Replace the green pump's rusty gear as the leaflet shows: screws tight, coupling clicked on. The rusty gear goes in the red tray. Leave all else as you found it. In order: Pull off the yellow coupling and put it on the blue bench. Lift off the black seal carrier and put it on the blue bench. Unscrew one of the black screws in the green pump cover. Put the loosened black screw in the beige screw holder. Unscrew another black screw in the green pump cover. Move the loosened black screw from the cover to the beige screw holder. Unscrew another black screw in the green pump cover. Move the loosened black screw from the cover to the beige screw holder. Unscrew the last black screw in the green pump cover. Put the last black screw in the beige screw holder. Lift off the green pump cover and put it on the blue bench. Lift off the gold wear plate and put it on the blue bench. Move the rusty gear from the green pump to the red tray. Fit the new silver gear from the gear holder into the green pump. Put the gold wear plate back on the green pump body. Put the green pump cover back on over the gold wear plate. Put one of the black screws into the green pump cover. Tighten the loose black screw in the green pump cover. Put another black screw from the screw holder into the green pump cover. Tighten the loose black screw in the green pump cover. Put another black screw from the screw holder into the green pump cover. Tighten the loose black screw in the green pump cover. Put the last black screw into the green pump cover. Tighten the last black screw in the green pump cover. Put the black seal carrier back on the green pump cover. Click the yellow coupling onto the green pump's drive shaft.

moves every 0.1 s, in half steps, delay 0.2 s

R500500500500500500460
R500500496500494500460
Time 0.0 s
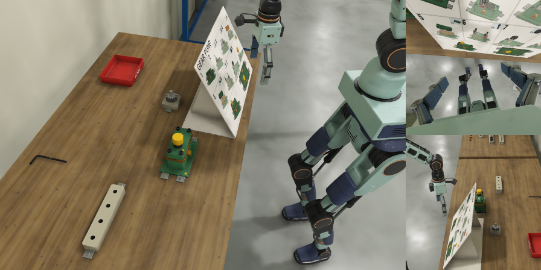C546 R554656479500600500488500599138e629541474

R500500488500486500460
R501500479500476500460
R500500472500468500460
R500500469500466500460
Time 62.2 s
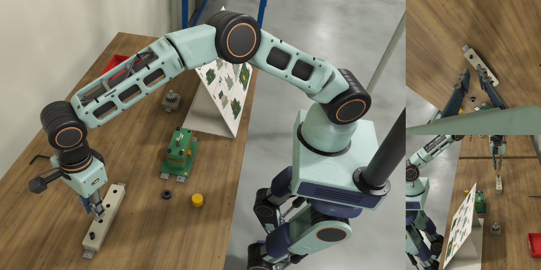C546 R446670360499600500424499565022e522575399

R563498589501534498500
R566500589501534498500
R566500589499534497500
R563500589499532497500
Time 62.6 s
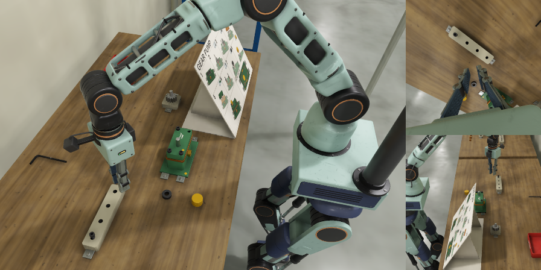C546 R460669379499600500444499583022e534560410

R562500591501532498500
R564500588501532498500
R562500587501532498500
R554502577501530498500
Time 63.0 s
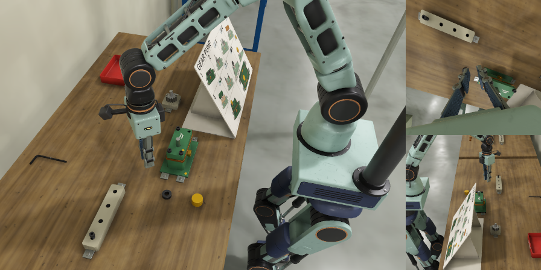C546 R475669399499600500466500594022e547551416

R540506557501522498500
R527506537501514498500
R511502516
hold
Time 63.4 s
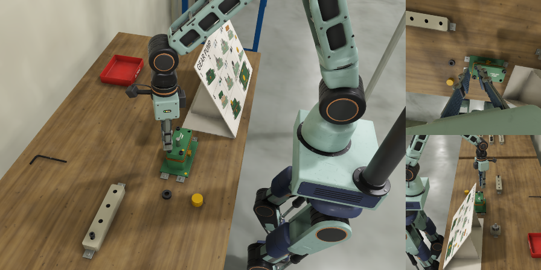C546 R484670412499600500483500599022e555547419

hold
hold
R500502500500542500500
R500502500498586499500
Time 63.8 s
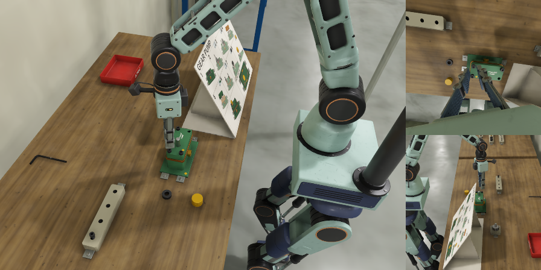C546 R485669412500600500484500599022e555547419

R500500500498600499500
R500500500500602500500
R500500500500600500500
R500500500500600500500
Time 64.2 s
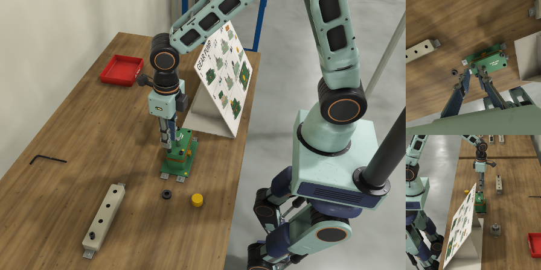C546 R485670412500600500552500585022e555547415

R500500500500600500500
R500500500500600500500
R500500500500600500500
R500502500500596500500
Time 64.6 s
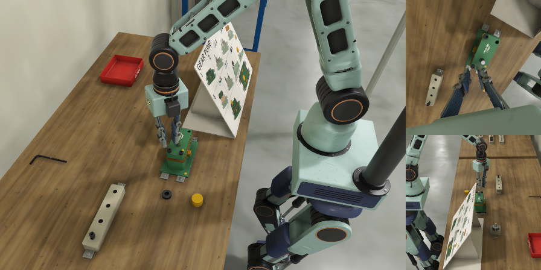C546 R485670412500600500597500525022e555547411

R500516500500558500500
R500530500
R501534503500502500500
R499530502
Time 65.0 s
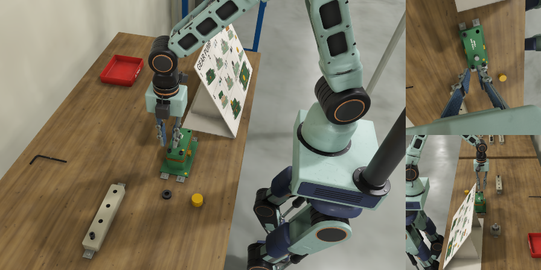C546 R485673412501600500598499480022e552548409

R500524500
R500514500
R502506501
hold
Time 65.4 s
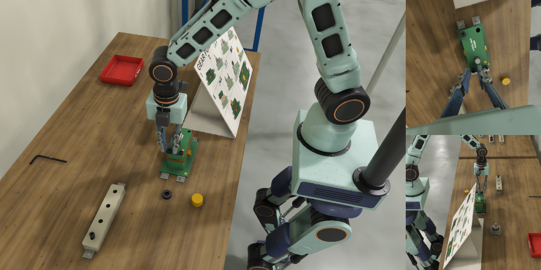C546 R484678412500600500598500480022e549549409

hold
R500500500500500500478
hold
hold
hold
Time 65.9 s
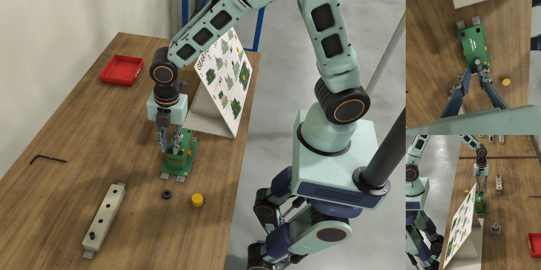C546 R485679412500600500598500480017e549549409

hold
hold
R501500498500492500500
R501500498500458500500
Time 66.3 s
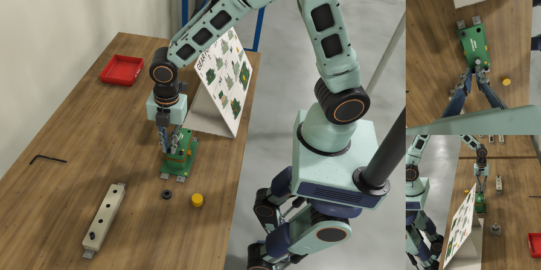C546 R484679413500600500598500480012e549549409

R501500498500418500500
R501500498500402500500
R503500499500400500500e503498530
R503500499500398500500
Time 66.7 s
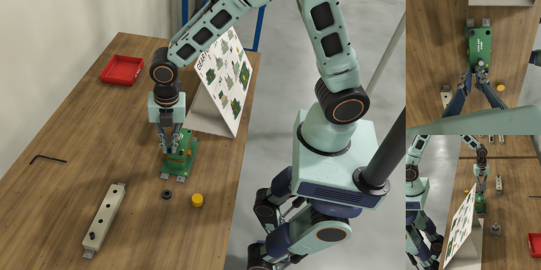C546 R484679413500600500598500521012e549549412

R503500499500398500500
R504500498500398500500
R504500498500398500500
R503500499501398498500
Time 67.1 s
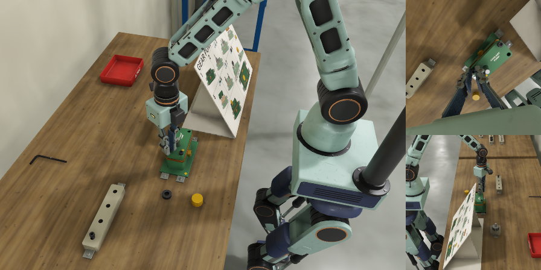C546 R484679413499600500556500583012e550549417

R503500499501398498500
R503498499501398498500
R503498499501400498500
R503498499501398498500
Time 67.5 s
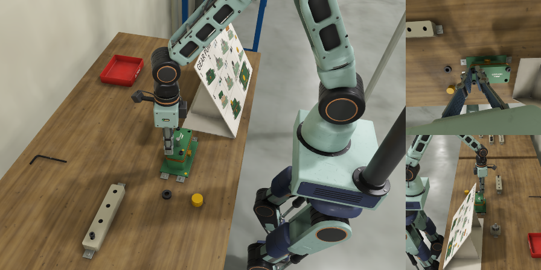C546 R484679412500600500473500596012e549550423

R503498499500400500500
R503498499502398501500
R503498499502400501500
R503498499500400500500e499510537
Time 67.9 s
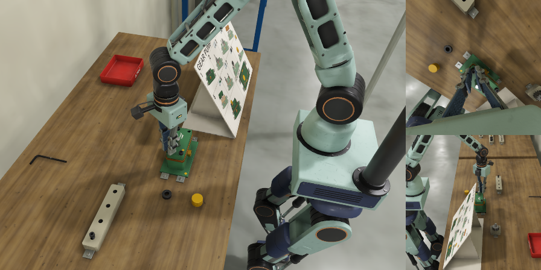C546 R484679412500600500418500558012e549551428

R502498501500400500500
R502498501500400500500
R500498500500398500500
R500498500502400501500
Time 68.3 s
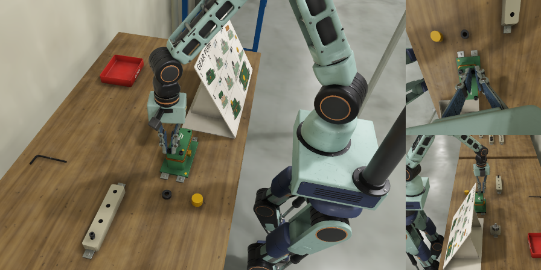C546 R484679412500600500401500485012e549554436

R500498500502402501500
R500498500500400500500
R500498500500406500500
R498498499500442500500
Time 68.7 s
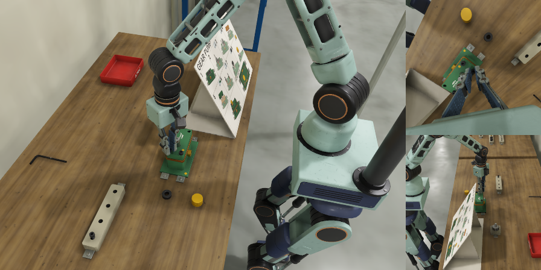C546 R485679412500600500439500420012e548557443

hold
hold
hold
R499498497500500500510
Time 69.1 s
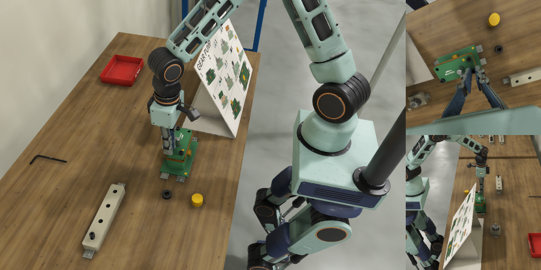C546 R485679413500600500471500404012e548558446

R499498497500500500507
hold
hold
R501500503500526500500
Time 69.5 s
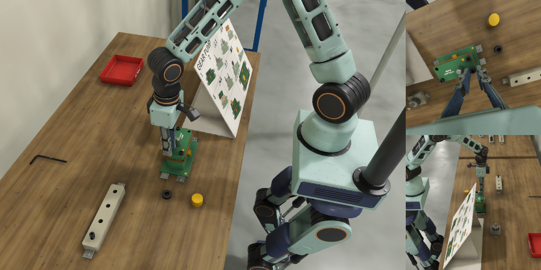C546 R484678412500600500472500404019e548558446

R502500501500568500500
R500502500500594500500
R500502500500602500500
R500500500498606499500
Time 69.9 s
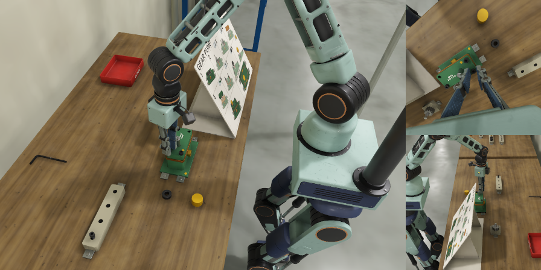C546 R485678412500600500434500425019e549556441

R500500500498606499500
R502500501500604500500e503490472
R500500500500604500500
R500500500500602500500
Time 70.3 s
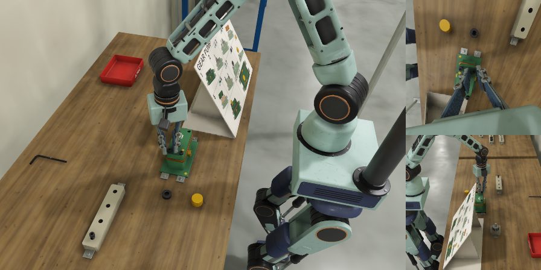C546 R485678412500600500400500496019e549553434

R500500500500604500500
R500500500500604500500
R500500500500606500500
R500500500500604500500
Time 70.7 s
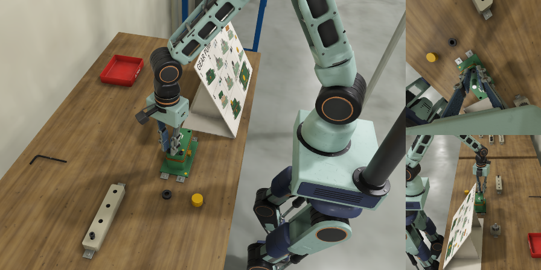C546 R485679412500600500427500568019e549551427

R502500501500604500500
R501500503500604500500
R499500502500604500500
R498500499499604502500
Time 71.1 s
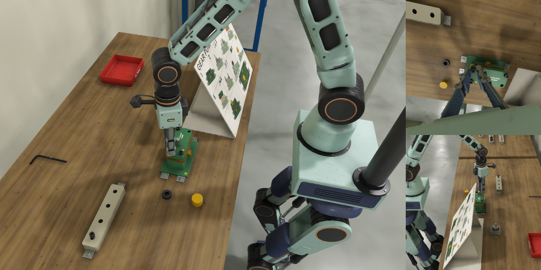C546 R485679412500600500498500600019e550550420

R500500500499606502500
R502500501498604499500
R500500500498604499500
R500500500500604500500
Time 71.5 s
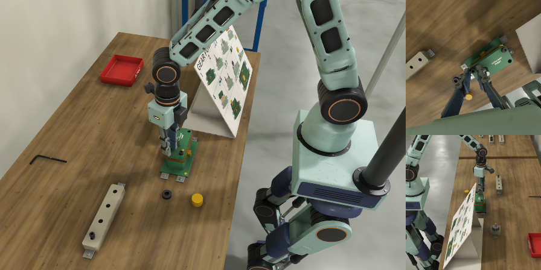C546 R485678412500600500570500571019e550549415

R500500500500604500500
R500500500500606500500e500500484
R500500500500604500500
R502500501500604500500
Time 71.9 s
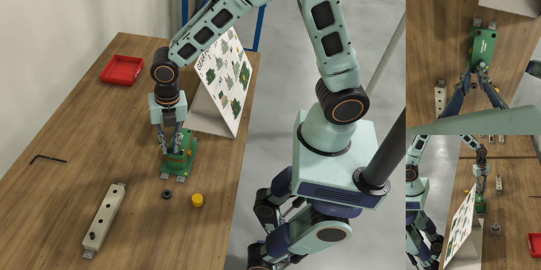C546 R484678412500600500599500489019e550549410

R501500498500604500500
R500502500500580500500
R500500500500536500500
R500500500500510500500
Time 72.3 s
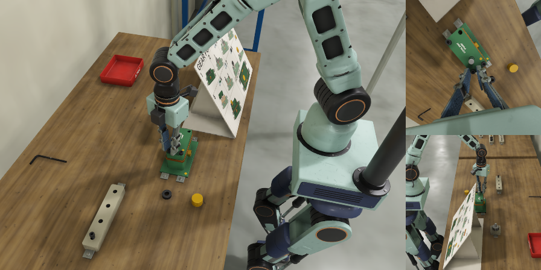C546 R485679412500600500572500431019e550550406

R500500500
hold
R500500500500498500481
hold
hold
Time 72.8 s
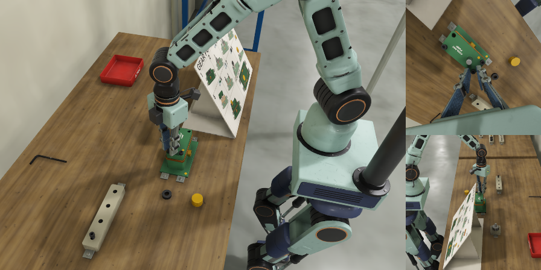C546 R485678412500600500571500430016e550550406

hold
hold
hold
R501500498500476500500
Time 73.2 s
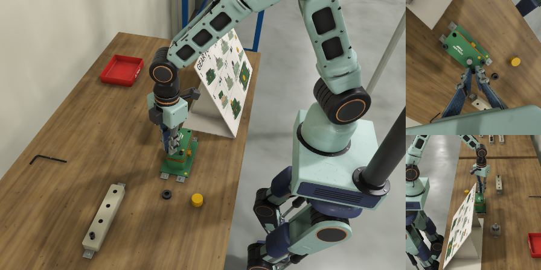C546 R484678412500600500571500430012e550550406

R501500498500434500500
R501500498500406500500
R501500498500396500500
R501500498500394500500
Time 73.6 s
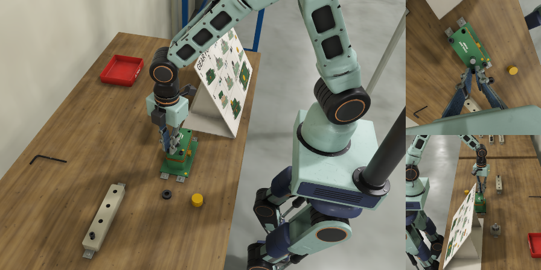C546 R484678413500600500594500465012e550549408

R504500498500396500500
R504500498500396500500
R504498498500394500500
R504498498500394500500
